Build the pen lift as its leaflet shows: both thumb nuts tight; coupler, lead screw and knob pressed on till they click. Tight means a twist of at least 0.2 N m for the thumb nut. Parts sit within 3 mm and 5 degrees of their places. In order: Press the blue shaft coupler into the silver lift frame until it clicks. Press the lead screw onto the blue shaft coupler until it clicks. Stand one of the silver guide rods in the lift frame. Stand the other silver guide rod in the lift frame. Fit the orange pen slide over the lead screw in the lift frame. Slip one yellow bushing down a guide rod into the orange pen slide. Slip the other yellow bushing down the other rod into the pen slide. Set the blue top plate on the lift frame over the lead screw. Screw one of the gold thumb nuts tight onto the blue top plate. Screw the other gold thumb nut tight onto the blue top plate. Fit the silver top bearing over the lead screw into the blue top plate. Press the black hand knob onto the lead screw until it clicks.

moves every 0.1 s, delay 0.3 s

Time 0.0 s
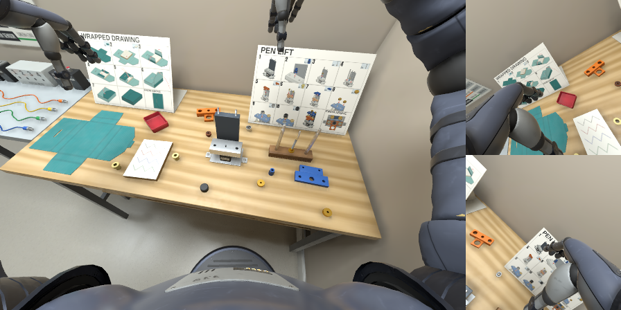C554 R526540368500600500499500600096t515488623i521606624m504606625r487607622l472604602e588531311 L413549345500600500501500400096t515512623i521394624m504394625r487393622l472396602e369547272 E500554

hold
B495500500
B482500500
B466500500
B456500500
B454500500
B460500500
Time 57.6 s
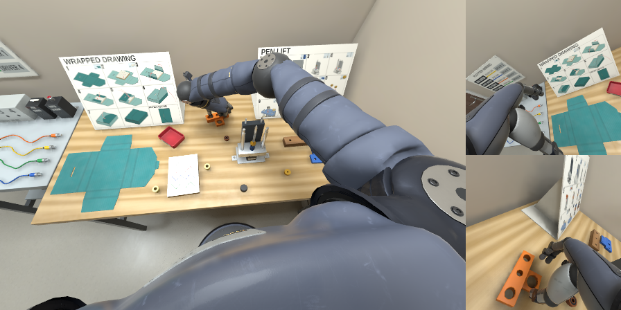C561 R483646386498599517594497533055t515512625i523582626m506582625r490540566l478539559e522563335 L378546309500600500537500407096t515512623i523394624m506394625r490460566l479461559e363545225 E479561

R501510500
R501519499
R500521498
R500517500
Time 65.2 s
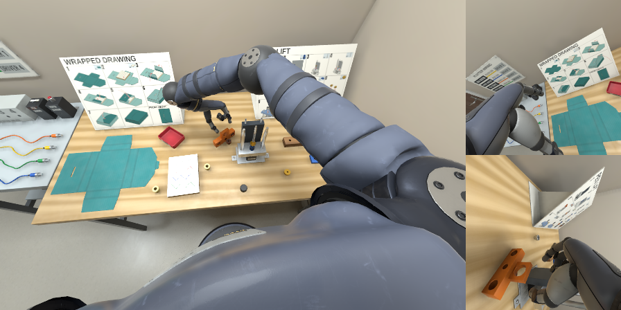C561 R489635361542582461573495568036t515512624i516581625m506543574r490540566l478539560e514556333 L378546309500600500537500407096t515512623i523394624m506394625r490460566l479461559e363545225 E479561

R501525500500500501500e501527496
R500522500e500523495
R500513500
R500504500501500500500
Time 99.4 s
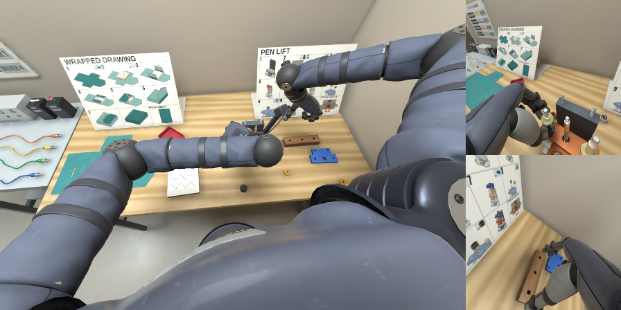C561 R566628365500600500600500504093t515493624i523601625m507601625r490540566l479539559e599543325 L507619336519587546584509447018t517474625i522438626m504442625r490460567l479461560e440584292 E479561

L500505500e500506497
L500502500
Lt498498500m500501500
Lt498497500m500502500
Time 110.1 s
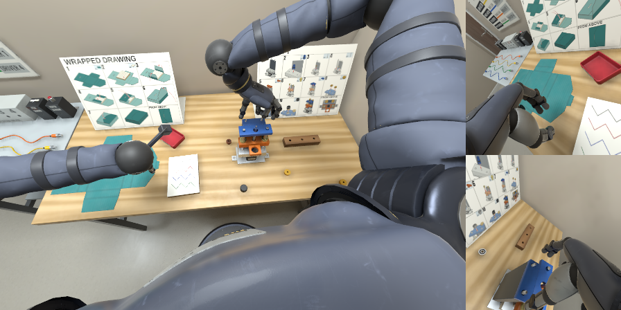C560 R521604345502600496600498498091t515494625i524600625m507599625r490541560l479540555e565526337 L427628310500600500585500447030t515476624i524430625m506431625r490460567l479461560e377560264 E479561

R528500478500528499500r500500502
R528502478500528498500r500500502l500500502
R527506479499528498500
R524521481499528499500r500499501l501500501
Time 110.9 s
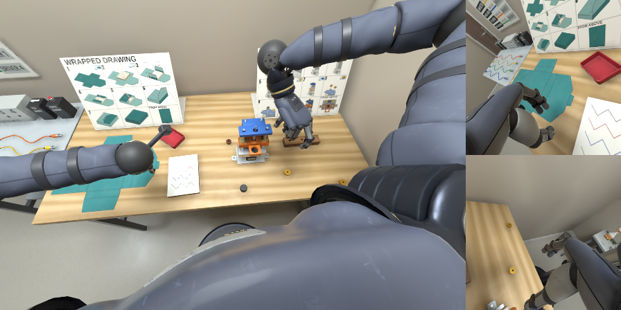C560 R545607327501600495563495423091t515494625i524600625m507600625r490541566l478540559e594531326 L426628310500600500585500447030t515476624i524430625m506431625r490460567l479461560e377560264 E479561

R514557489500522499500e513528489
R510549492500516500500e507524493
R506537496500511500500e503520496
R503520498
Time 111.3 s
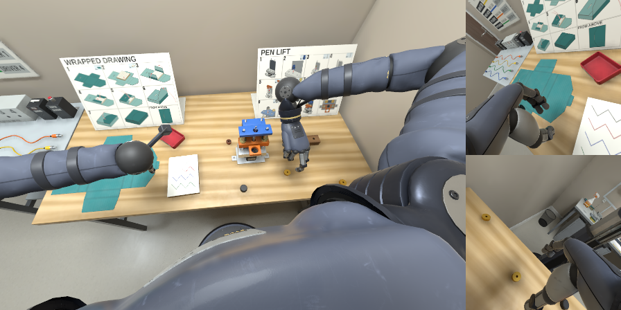C561 R552632321501600494529493404091t515494625i524600625m507600625r490540566l479540559e603548321 L426628310500600501585500447030t515476624i524430625m506431625r490460567l479461560e377560263 E479561

hold
hold
hold
hold
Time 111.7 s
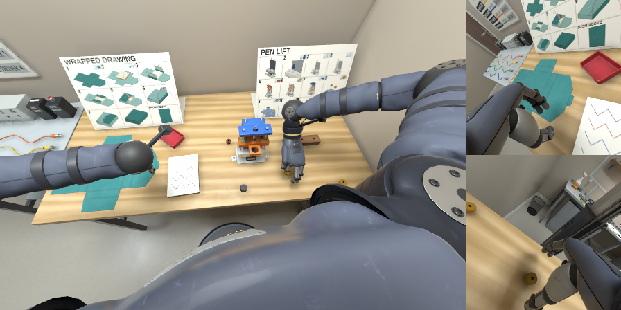C561 R555648318501600493511493401091t515494625i524600625m507600625r490540566l479540559e605556320 L426628310500600500585500447030t515476624i524430625m506431625r490460567l479461560e377560263 E479561

hold
Rt500507500i500492500m500491500
Rt500510500i500488500m500488500
Rt500509499i500489500m500488500
Rt500508499i500489500m500488500
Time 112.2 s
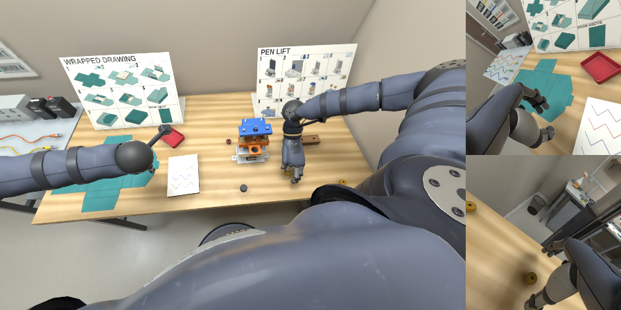C561 R555648319501600493511493401091t515494625i524600625m507600625r490540566l479540559e605556320 L426628310500600500585500447030t515476624i524430625m506431625r490460567l479461560e377560263 E479561

Rt499510500i500489500m500488500
Rt499512500i500489500m500488500
Rt500511500m500495500
Rt500509500i500494500m500495500
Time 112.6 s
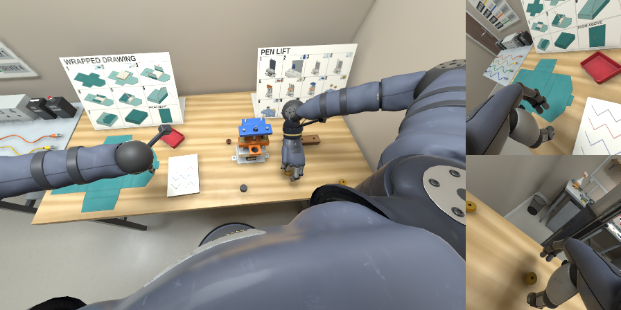C561 R555648319501600493511493401065t516505624i524586626m507585625r490540566l479540559e605556320 L426628310500600500585500447030t515476624i524430625m506431625r490460567l479461560e377560264 E479561

Rt500501500i500497500
R499502500t501507499i499493499m500493499r500501498l500500499
R499510500t500501500i500498500m500499500r500501500l500499500
R499517500500501501500t501509499i500496499m500496499r500500499l500500499
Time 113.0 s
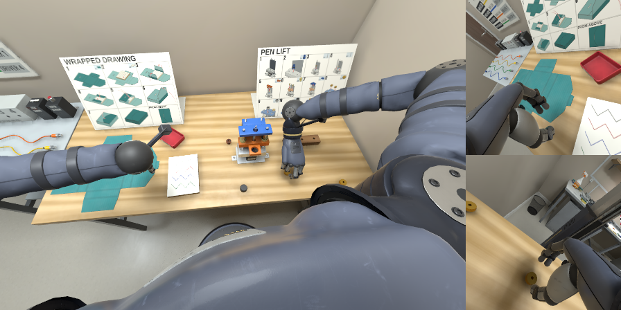C561 R555648319501600493511493401041t515518624i524575626m506575625r490540566l479540559e605556320 L426628310500600500585500447030t515476624i524430625m506431625r490460567l479461560e377560264 E479561

R499519500t500499500i500502500m500502500r500500501l500500501
R500517500500500500500i500502500
R500510500m500503501
R500503500
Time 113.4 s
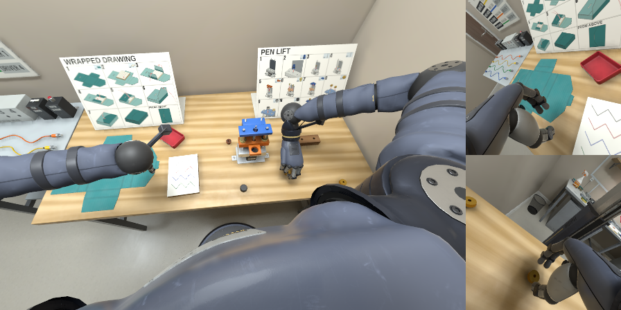C561 R555652319500600493511493401032t515523624i524570625m506570625r490541565l479539559e604558321 L427628310500600500585500447030t515476624i524430625m506431625r490460567l479461560e377560264 E479561

hold
hold
R500500500t500505500i500496500m500495500
hold
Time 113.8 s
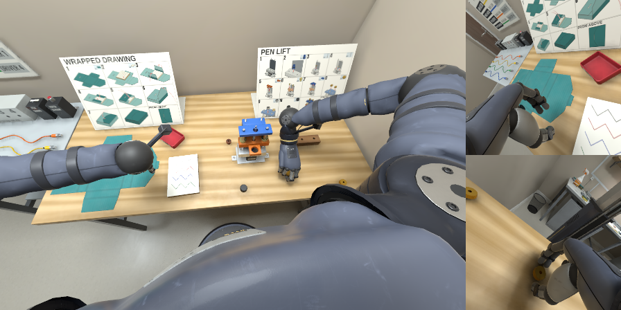C561 R555657319500600493510493401036t515521624i524572625m506572625r490541566l478539560e602560322 L426628310500600500585500447030t515476624i524430625m506431625r490460567l479461560e377560263 E479561

Ri500496500m500494500
Rt500504500i500496500m500494500
Ri500496500m500494500
Rt500503500i500495500m500494500
Rt500503500i500495500m500499499
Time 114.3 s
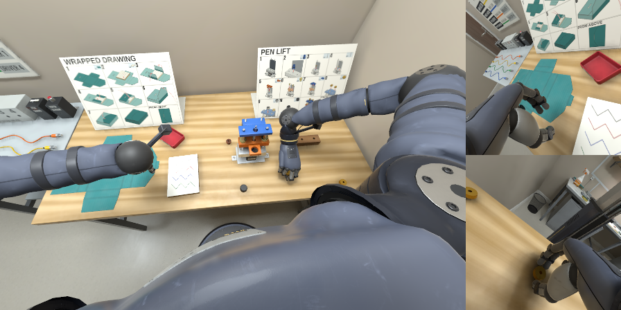C561 R555657319500600493510493401027t515526624i524568625m506567626r490541566l478539560e602560322 L426628310500600500585500447030t515476624i524430625m506431625r490460567l479461560e377560263 E479561

Rt500499500i500495500m500500499
Rt500504499i500499499m500496498
Rt501512497i499496498m499492498r500500498l500500498
Rt501513496r500500497l501500497
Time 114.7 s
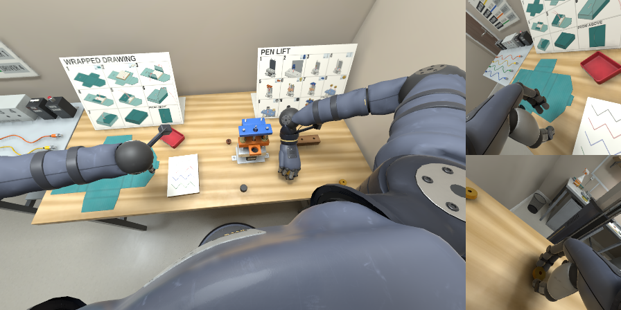C561 R555657319500600493511493401020t515528624i524564625m507562626r490541566l478539560e602560322 L426628310500600500585500447030t515476624i524430625m506431625r490460567l479461560e377560264 E479561

Rt501515496i499495499
R500491500500498500500t501515496i499494498m500493497r500500497l501501497
R500476500500494500500i499493498m500492497r500500497
R500460500500488500500t500515496i499492498m500491496l500500498
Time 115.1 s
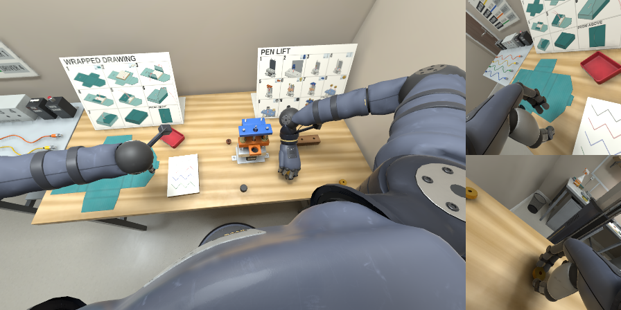C561 R555657319500600493511493401018t516529624i524562625m506561625r490541564l479539558e602560322 L426628310500600500585500447030t515476624i524430625m506431625r490460567l479461560e377560263 E479561

R500447499500481500500t500516495r500500497l500500498e506478497
R498442500500476500500t501518494i499491497m500490495l500500498
R496443502500473499500t501520493i498490496m500489495r500501497l500501498
R494450506499472499500l500501498
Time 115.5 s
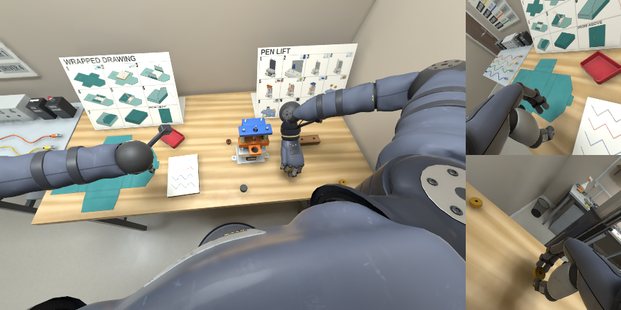C561 R555647319501600493520493402017t516529624i524562625m506561625r490541561l479540555e604556321 L426628310500600500585500447030t515476624i524430625m506431625r490460567l479461560e377560263 E479561

R490460510499472499500i498491497
R486470513500472499500r499501499l500501499
R483478515500472499500e475487518
R482484517500473499500e470481518
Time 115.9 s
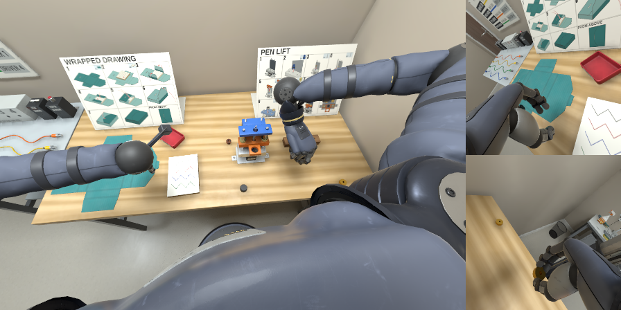C560 R553622320503600495557494418017t516529624i524562625m507560625r490541558l479541552e604547322 L426628310500600500585500447030t515476624i524430625m506431625r490460567l479461560e377560264 E479561

R481486518500473500500r500501499e471478515
R481487518500472500500e471476512
R481487518500472500500e472476509
R481487518500473500500e477479506
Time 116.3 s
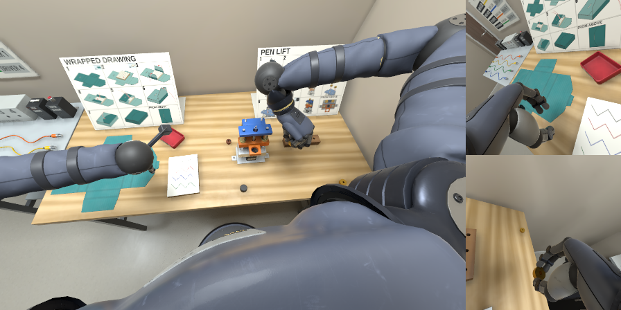C561 R547612327506600496586493449017t516529624i524562625m507560625r490542557l478542551e593540329 L426628310500600500585500447030t515476624i524430625m506431625r490460567l479461560e377560264 E479561

R481487518500473500500e478476503
R482488518500472500500e481478501
R482490518500472500500
R481494518501473500500
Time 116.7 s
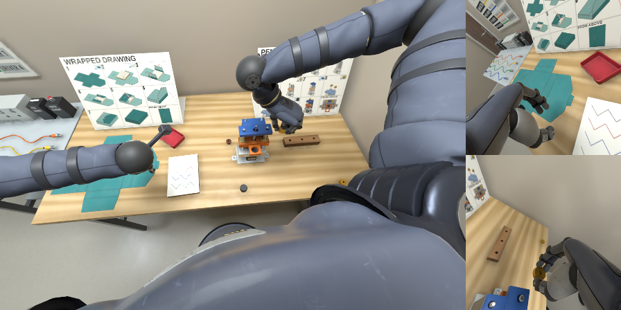C561 R538606335507600499599493489017t516529624i524562625m507560625r490543556l478542551e581530333 L427628310500600500585500447030t515476624i524430625m506431625r490460567l479461560e377560264 E479561

R481496518501473500500
R484501516500476500500
R488506512500482500500
R493508506501489500500
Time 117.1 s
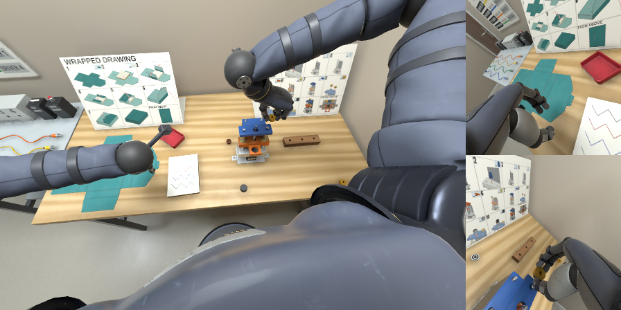C561 R530602343507600501595493532017t516529624i524562625m507560625r490543556l478542551e574524334 L427628310500600500585500447030t515476624i524430625m506431625r490460567l479461560e377560264 E479561

R497504502501495501500
hold
hold
hold
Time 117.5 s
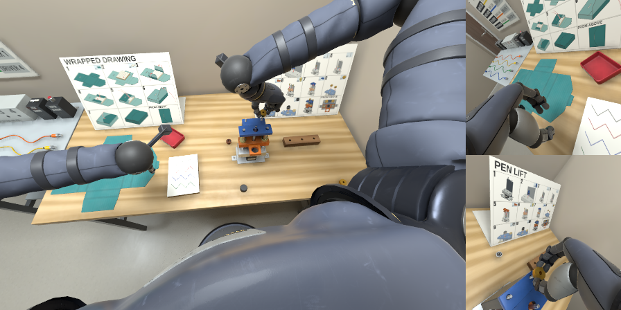C561 R524603349507600503583493556017t516529624i524562625m507560625r490543556l478542551e572524334 L427628310500600500585500447030t515476624i524430625m506431625r490460567l479461560e377560263 E479561

R501500500498500500500
R502501500496500499500
R501501500497500499500
R500502500
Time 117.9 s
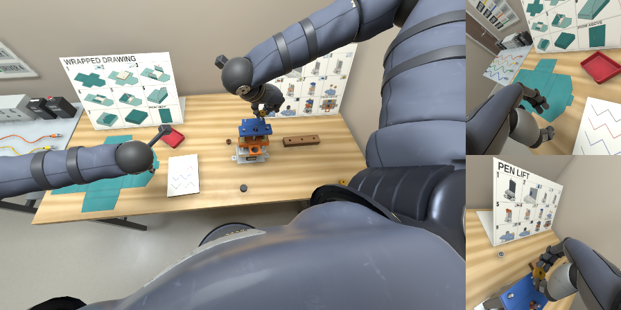C561 R524604349506600504581493558017t516529624i524562625m507560625r490543556l478542551e572524334 L426628310500600500585500447030t515476624i524430625m506431625r490460567l479461560e377560264 E479561

R500503500
R500506500
R500508499
R500509499
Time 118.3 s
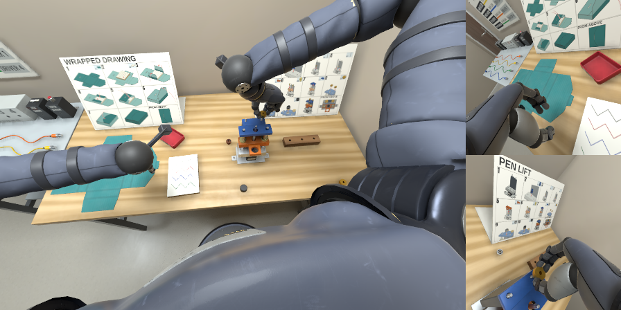C561 R524604349507600500581495558017t516529624i524562625m507560625r490543556l478542551e573525334 L426628310500600500585500447030t515476624i524430625m506431625r490460567l479461560e377560263 E479561

R500506500
hold
hold
R500500500500516500500
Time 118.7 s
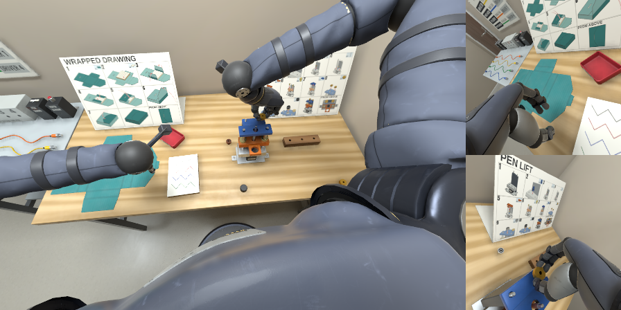C561 R524608349507600500581495558017t516529624i524562625m507560625r490543556l478542551e572526335 L426628310500600500585500447030t515476624i524430625m506431625r490460567l479461560e377560263 E479561

R500500500499533500500e486504505
R500501500499545500500
R500501500500552500500
R500500500500555500500e497510503
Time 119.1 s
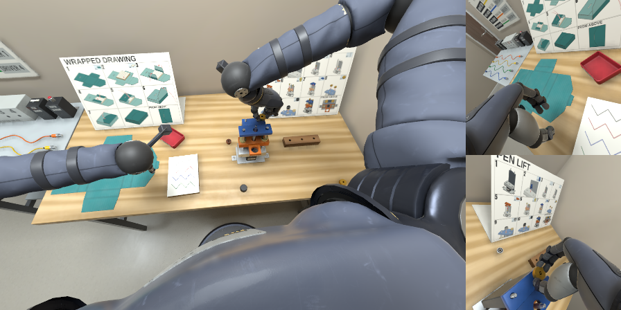C560 R524608349507600500587495550017t515529624i524562625m507560625r490543556l478542551e570527336 L426628310500600501585500447030t515476624i524430625m506431625r490460567l479461560e377560264 E479561

R500501500500556501500t502520494m499488495
R500501500500556500500
R500500500500556500500e516508498
R501501501500556501500
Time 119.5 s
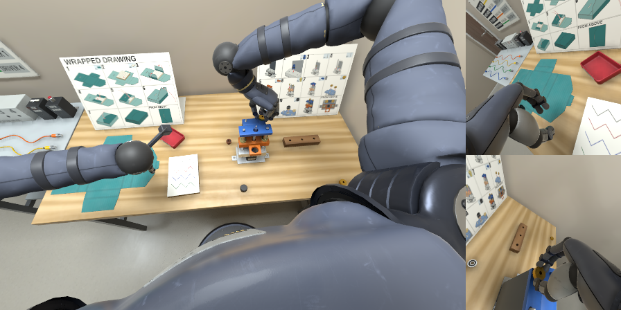C561 R524608349504600495597495476017t515529624i524562625m507560625r490543556l478542551e566531338 L427628310500600500585500447030t515476624i524430625m506431625r490460567l479461560e377560264 E479561

R501501500500556501500
R501501500500556500500
R501501501500556500500e542504482
R501501500501556501500
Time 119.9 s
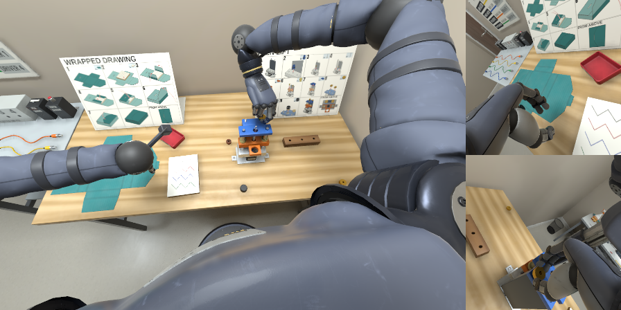C561 R524608349499600494544495410017t515529624i524562625m507560625r490543556l478542551e573535337 L427628310500600500585500447030t515476624i524430625m506431625r490460567l479461560e377560263 E479561

R501501500501556501500
R501501500500556500500
R501501500500555500500
R501501500501550501500
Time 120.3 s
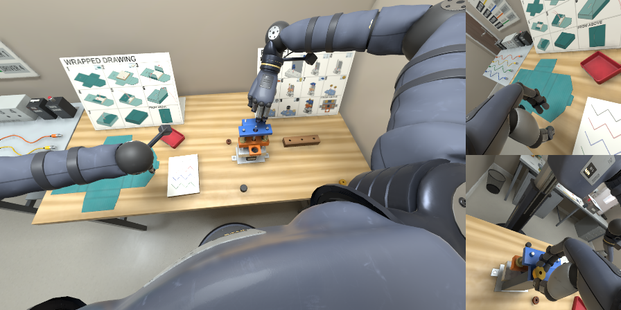C561 R524608349495600497460495408017t515529624i524562625m507560625r490543556l478542551e591538329 L427628310500600500585500447030t515476624i524430625m506431625r490460567l479461560e377560264 E479561

R501501500501545501500
R501501500501535500500
R501501500501518500500
hold
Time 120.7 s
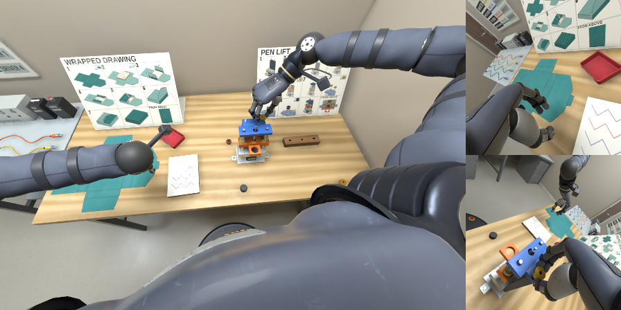C560 R524608349494600502406495467017t516529624i524562625m507560625r490543556l478542551e610540315 L426628310500600500585500447030t515476624i524430625m506431625r490460567l479461560e377560264 E479561

hold
hold
Rt501512497i499495499m499492497
R500501500500499500500t500502500i500499500m500499500
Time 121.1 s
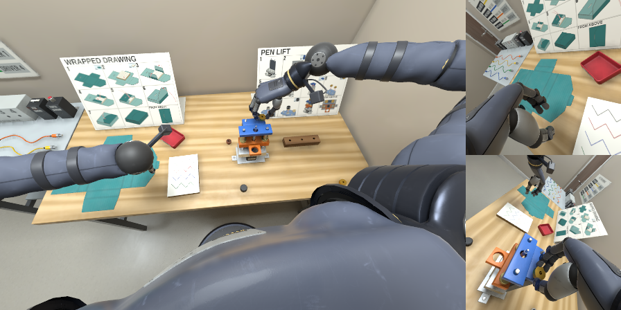C560 R524608349495600504400495500017t516529624i524562625m507560625r490543556l478542551e615541309 L427628310500600500585500447030t515476624i524430625m506431625r490460567l479461560e377560264 E479561

R500501500500498500500t500499500i500501500m500501500e501504500
R501501500500496499500t500498500i500502500m500503500e499505502
R501501500500484498500t500497500i500504500m500504500
R500501500499469498500t500496500i500504500m500506500r500499501l500499501
R499500500499456498500t500498500i500504500m500506499r500497503l500500503
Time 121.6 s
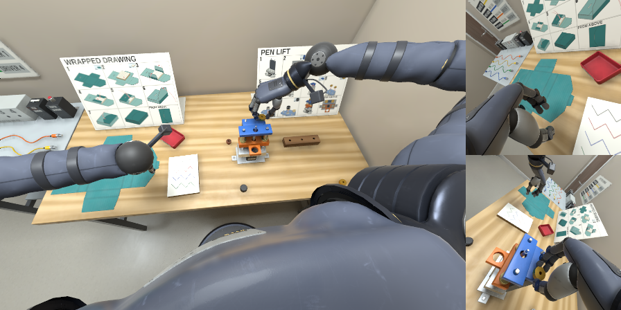C560 R524608349495600504400495499019t516528625i524563625m506561626r490543556l478542551e615542309 L427628310500600500585500447030t515476624i524430625m506431625r490460567l479461560e377560264 E479561

R499500500499448498500i500502500m500505499r500498506l501498505
R499500500499445499500m500502500l500499503
R499499500498444499500m500499500r500500503l501498504e452495534
R499499500499444498500m500499500r500500502
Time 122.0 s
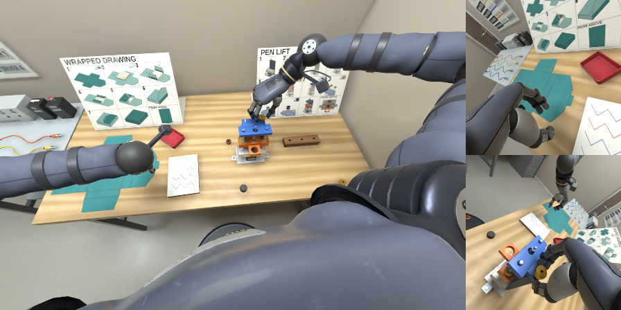C561 R524609349497600501410498457029t516525624i524568625m506568625r490541557l478541552e608542317 L426628310500600500585500447030t515476624i524430625m506431625r490460567l479461560e377560264 E479561

R499500499500444499500r500500502l501499503e455494523
R500500499500444499500r500500502l500500502e457491518
R500499500501444499500r500500502
R500499501501444499500r500500502
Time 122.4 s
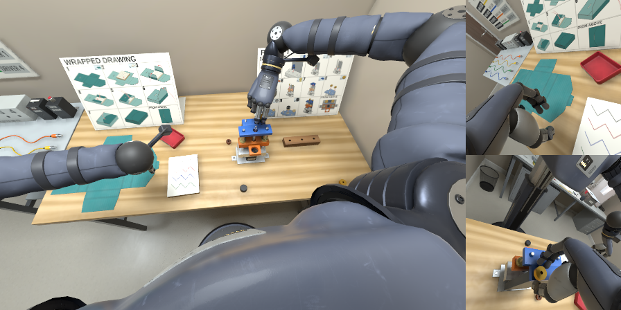C561 R524608349498600497473497404030t516525624i524569625m506569625r490540563l479539557e588540331 L426628310500600500585500447030t515476624i524430625m506431625r490460567l479461560e377560263 E479561

R500500500501444499500e475491506
R500500500501444499500
R501500500501444499500
R500500500501445500500e498487498
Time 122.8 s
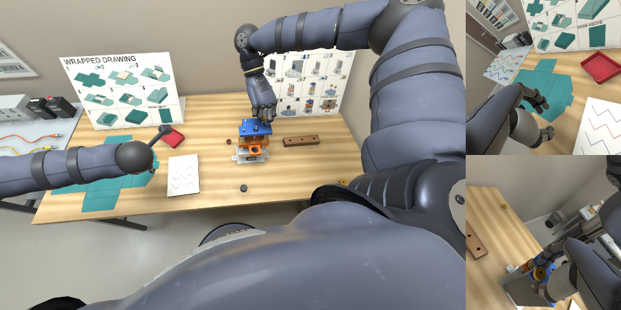C561 R524608349501600497555497417030t516525624i524569625m506569625r490540565l478539559e573537337 L427628310500600500585500447030t515476624i524430625m506431625r490460567l479461560e377560264 E479561

R500499500501445500500
R500499500500444500500
R500500500500445500500
R501500499500445500500
